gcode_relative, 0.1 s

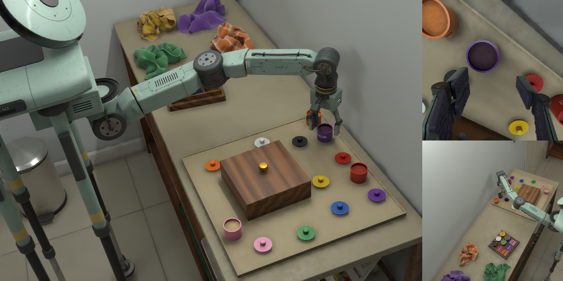R 879 -208 91, 0 0 -100, 59 -81 0, 68. Base. Camera 212 -1461 1290, 17 74 -65, 94 -32 -12

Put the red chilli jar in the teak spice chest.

M100 (base) 1.8 -18.1 0.0
